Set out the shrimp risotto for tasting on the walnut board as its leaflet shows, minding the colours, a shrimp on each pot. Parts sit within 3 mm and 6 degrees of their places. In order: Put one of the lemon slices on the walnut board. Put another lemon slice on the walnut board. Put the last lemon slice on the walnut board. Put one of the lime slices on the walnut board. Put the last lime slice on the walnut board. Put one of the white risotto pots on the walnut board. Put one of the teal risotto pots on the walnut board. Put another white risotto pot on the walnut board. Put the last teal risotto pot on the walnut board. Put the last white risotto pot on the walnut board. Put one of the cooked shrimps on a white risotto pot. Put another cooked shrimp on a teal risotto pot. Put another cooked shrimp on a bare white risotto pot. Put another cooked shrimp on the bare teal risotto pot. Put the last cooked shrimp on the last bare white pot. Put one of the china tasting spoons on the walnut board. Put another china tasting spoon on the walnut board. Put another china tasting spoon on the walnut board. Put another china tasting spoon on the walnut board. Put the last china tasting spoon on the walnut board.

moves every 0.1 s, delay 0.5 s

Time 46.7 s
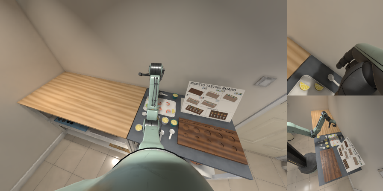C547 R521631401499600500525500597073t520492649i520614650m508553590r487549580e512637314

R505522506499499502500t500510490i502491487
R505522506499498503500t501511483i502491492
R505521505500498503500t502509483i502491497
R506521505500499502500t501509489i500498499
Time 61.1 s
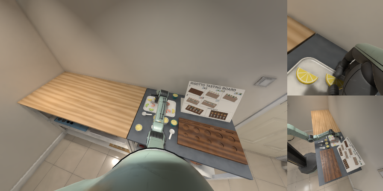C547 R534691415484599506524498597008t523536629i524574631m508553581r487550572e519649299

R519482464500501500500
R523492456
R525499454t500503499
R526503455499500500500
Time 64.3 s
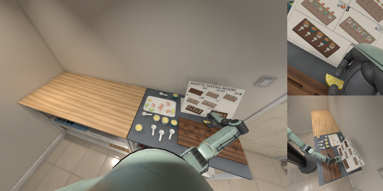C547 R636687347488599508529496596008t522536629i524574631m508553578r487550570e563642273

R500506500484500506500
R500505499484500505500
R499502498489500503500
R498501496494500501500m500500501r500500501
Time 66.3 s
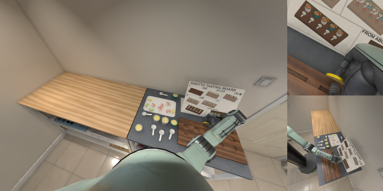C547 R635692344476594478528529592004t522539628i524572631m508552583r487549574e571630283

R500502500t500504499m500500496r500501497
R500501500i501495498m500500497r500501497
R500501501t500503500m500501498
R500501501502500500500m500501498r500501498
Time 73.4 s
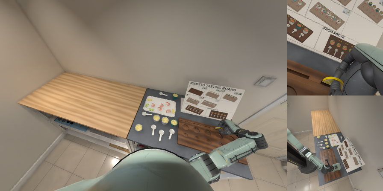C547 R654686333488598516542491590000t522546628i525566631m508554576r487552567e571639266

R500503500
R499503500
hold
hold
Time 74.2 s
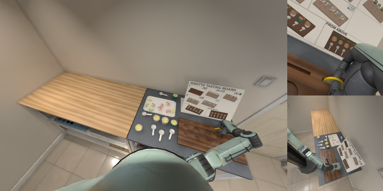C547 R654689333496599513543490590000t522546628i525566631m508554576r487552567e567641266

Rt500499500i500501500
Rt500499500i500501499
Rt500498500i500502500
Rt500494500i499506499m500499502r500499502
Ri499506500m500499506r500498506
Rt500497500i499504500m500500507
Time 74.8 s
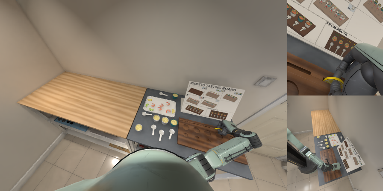C547 R654689333496599513543491590000t522545628i525567631m508554576r487552567e567641266

Rm500500507r500499506
Rm500500507r500499506
Rm500500503r500499506
Rm500500503r500499504
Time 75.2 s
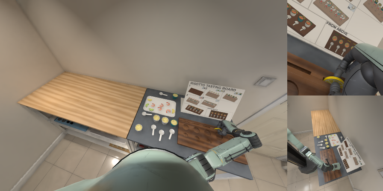C547 R654690333496599513543491590002t522541628i524571630m508554577r487551568e567641266

Rm500500502
Rt500499500i500501500
R496492501t500495500i499504500m500500502
R490481503500499500500t500493501i499507500m500499501
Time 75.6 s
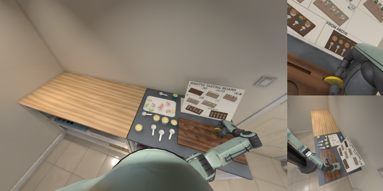C547 R654690333496599513543491590005t522539628i524574630m508553586r487549577e567641266

R476482508
R460490514500498501500
R451498517499498502500
R450500519499498502500
R451501521500497502500
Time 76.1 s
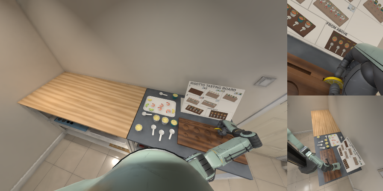C547 R653688333496599513543491590007t522538628i524575630m508553589r487549579e567642266

R452501522500497502500t500500499
R453500522500497502500
R453500522
R453500523499498501500
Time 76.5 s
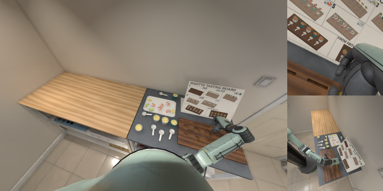C547 R638683338495599512541491591015t522532629i523581631m508552589r487549579e557649267

R453500523499497502500
R454500524500497502500
R454500525
R454500525500498501500
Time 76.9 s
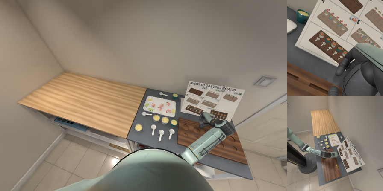C547 R616683347493599512537492592015t522533628i523581631m508552589r487549579e544655268

R455500526500497502500
R456501527500497502500
R457500528500498501500
R457499529500498501500
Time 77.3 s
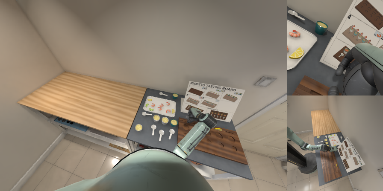C547 R595683358491599510534494594015t522533628i523581631m508552589r487549579e534659269

R457499530500498501500
R457500530500498501500
R458501530500497502500
R458500531
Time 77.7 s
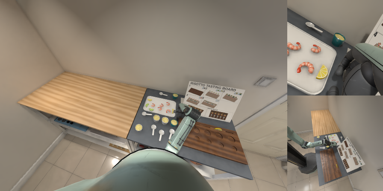C547 R575683369489599509531495595015t522533628i523581631m508552589r487549579e527660271

R459499532500498501500
R459500532500497501500
R459500532
R461500533500498501500
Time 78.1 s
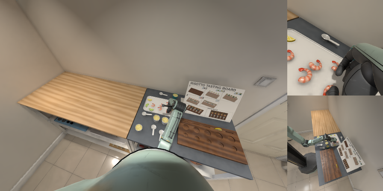C547 R555683383488599508529496596015t522533628i523581631m508552589r487549579e522660276

R463501534500498501500
R472508526
R483516515501499501500
R493514507
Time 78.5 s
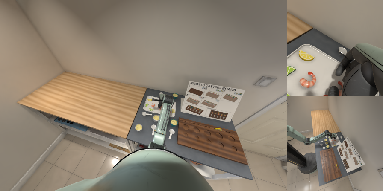C547 R537683397485599507525497597015t522533628i523581631m508552589r487549579e518657285

hold
hold
R501501499
hold
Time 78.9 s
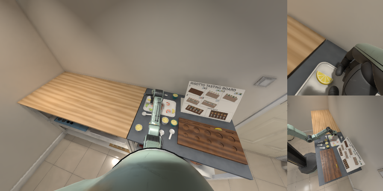C547 R521685410484599505523498597015t522533628i523581631m508552589r487549579e513652295

R498504504
R495508509
R495510508
R498510503
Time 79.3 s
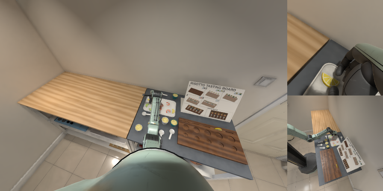C547 R519688412484598506522498598015t522533628i523581631m508552589r487549579e513652295

R499508500
R500506499
R500503500
hold
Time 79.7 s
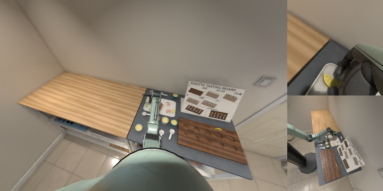C547 R518690414483598506522497598015t522533628i523581631m508552589r487549579e512651297

hold
Ri500499500
Rt500504500i500496500
Ri501495500
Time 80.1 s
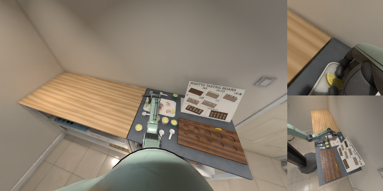C547 R517694415483598506522498598015t522533628i523581631m508552589r487549579e512651297

Ri501495500
Rt500502500i500495500
Rt500499500i500499500
Ri500498499m500500499r500500499
Rt501501499i501497498m500500496r500500496
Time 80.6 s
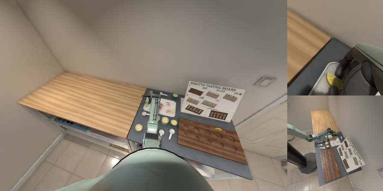C547 R517694415483598506522497598012t522534628i523579631m508552589r487549579e512651297

hold
R500496500t501504499i501497499m500500496r500500496
R500489499t500503499m500500496r500500497
R506483493i500496499m500500496r500500497
R515480484500501500500t500503499m500500496r500501497
R524485474m500500497r500501497
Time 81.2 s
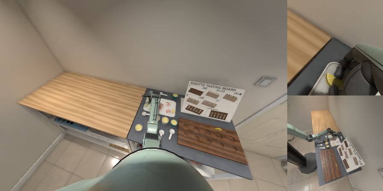C547 R517694415483598506522497598009t522535628i524575630m508552588r487549578e512651297

R532492466500501499500
R537498463m500501498r500501498
R539500463
R540501464499501500500
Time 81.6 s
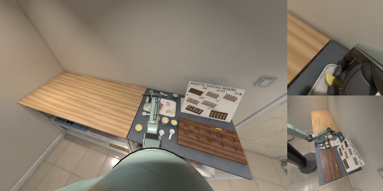C547 R518690414484598507522497598008t523536628i524574630m508552582r487549573e513651296

R542501465
R543500467499501499500
R544500469
R545500471
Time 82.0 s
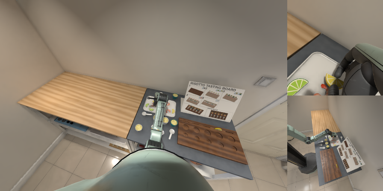C547 R531686400485599508524496597008t523536629i524574631m508553579r487550570e516656286

R546500473499501500500
R546500474
R547500475500501499500
R548500477
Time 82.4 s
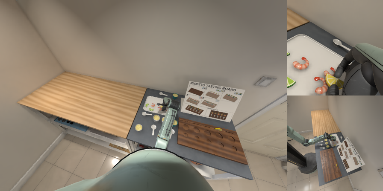C547 R550686385485599508525496597009t523536629i524574631m508553578r487550570e520660277

R548499478499501499500
R548499479499502499500
R549500479
R548500480500501499500
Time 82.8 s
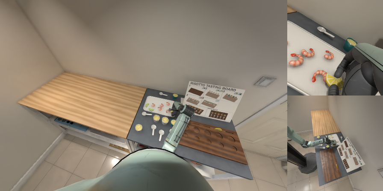C547 R570686372486599507526496597009t523536629i524574631m508553578r487550570e527660272

R547499481500501499500
R539501486500501499500
R529504492
R516504496t499504498
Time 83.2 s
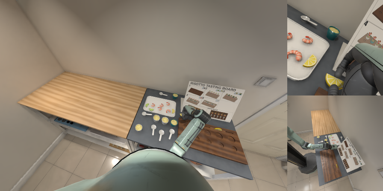C547 R591686362487599508528496596009t523536629i524574631m508553578r487550570e536657272

hold
R500500500t499503498
Rt500502499i501498499m500500501
Rm500500502r500500502
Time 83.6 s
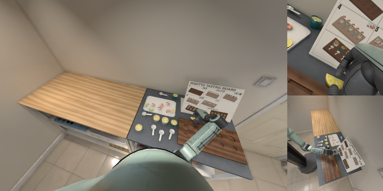C547 R611686354487599508529496596009t523536629i524574631m508553578r487550570e546653272

R500505500499500500500m500499503
R500511500497500502500i500498499r500499502
R500511500493500504500m500500502r500499502
R500507500488501506500
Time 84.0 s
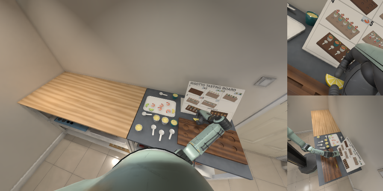C547 R616687353488599508529496596008t522536628i524574631m508553578r487550570e549652272

R500506500485501506500
R500506500484500506500
R499503499487500504500
R498501497492500502500t500500501m500500501
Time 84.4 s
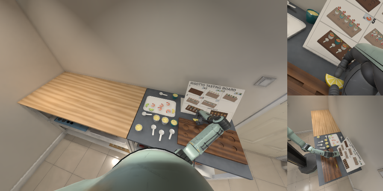C547 R616689353486599506529498596008t522536628i524574631m508553581r487550571e550651273

R498501496496500501500r500500501
R498500495
R499500496i500498499
Ri500498500
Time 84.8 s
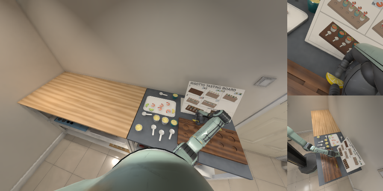C547 R616692352477596486529521594007t522537627i524575631m508553582r487549573e556644280

hold
Rt500500501
hold
hold
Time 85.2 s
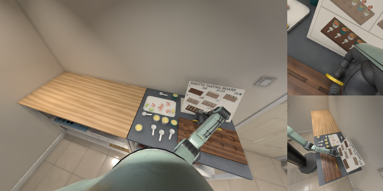C547 R615692350475594478528529591006t522538627i524573630m508553583r487549574e557642282

R500500500
hold
Rt500501500i500498499
hold
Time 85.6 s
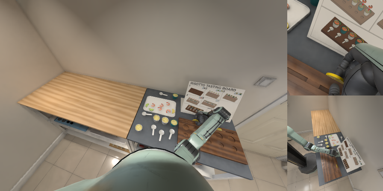C547 R615692350475594478528529591006t522538628i524572631m508553583r487549574e557643282

hold
R500501500t500502500i500497499m500500501
Rt500504499i501495498m500500499r500500499
R500501501t500505498i501494497m500500496r500501497
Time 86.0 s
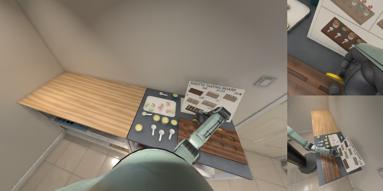C547 R615692350475594478528529591006t522538628i524572631m508553583r487549574e557642282

Ri501494498
R500501501t501503499m500500496r500501497
R500500501501500500500t500500501i500498500m500501498r500501497
R500499501504500499500t500500501i500498500m500501500r500500499
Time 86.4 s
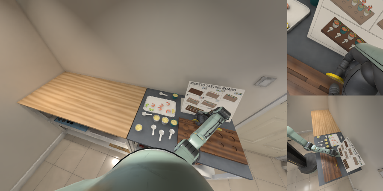C547 R615692350475594478528529592005t522538628i524572630m508553583r487549574e557643282

R500499501506500498500t500501501i500498500m500500502r500499501
R500497501510500497500t500503500i500497499m500499501
R500496500513500496500i501496499r499500500
R500495499513500496500t500504499i501495499m500500498r500501499
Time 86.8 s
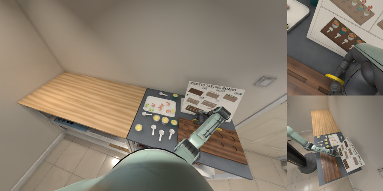C547 R615692351475594478528529592000t523542626i525568629m508553578r487551570e557642282

R500496500512500497500i501496499m500501498r500501498
R500497500511500497500t500504499i500496499m500501498r500501498
R500497499510500497500t501505499m500501498
R500498500506500498500i501496498
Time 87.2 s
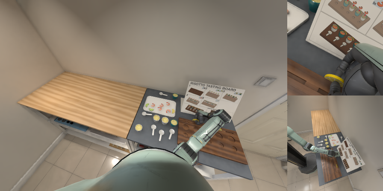C547 R615691352479597490529516594000t523544627i525566629m508553579r487550570e555645279

Ri501495497
Rt501505498
hold
R500500499501500501500
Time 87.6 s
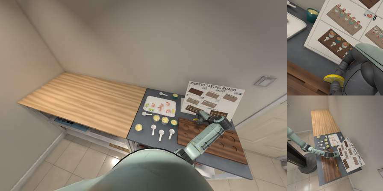C547 R615689352484599505529500596000t522544627i525565630m508554577r486551569e550651273

R498500493502500503500
R497500488503500505500
R498502489
R498503493501500501500
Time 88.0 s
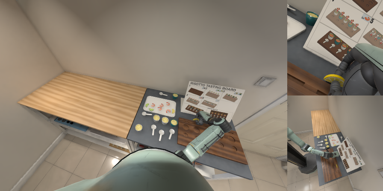C547 R616689353485598510529494596000t523545628i525565630m508554576r486551568e549652271

R498503497
R499503500
hold
R500500500
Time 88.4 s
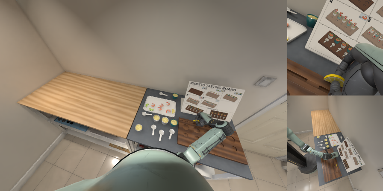C547 R615689349481597514529493595000t523545628i525565630m508554576r486551568e549653269

hold
hold
Rt500503499i500497499
Rt500501500i500499500
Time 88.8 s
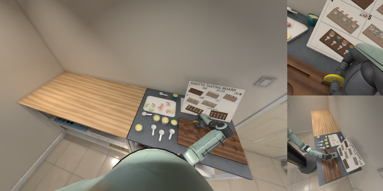C547 R614690348481597514530492595000t523545628i525565630m508554576r486551568e548654267

Rt500499500i500501500
hold
Rt500499499i500501499
Rt500498500i500501500
Rt500497500i499503500
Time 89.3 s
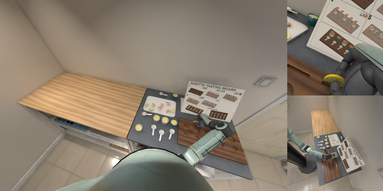C547 R614690348481597514530492595000t522545628i525565630m508554576r486551568e548654268

Ri500502500
Rt500499500i499503500m500499504r500499503
Rt500501500i500502500m500498508r500498507
R500497500t500501501m500498509r501497508
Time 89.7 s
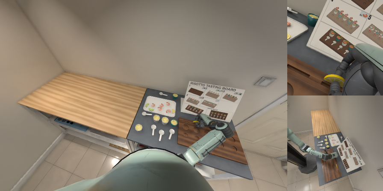C547 R614690348481597514530492595000t522543628i525567630m508554576r486551568e548654268

R500493500m500499508r500498507
R500493500m499500506r500499505
R500496500
hold
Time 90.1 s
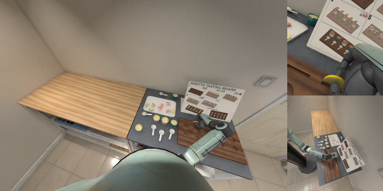C547 R614690348481597514530492595002t522541628i524570630m508554578r486551570e548654268

Rr500500501
hold
Rt500503500i500497500m500500501
Rt500505500i500495500
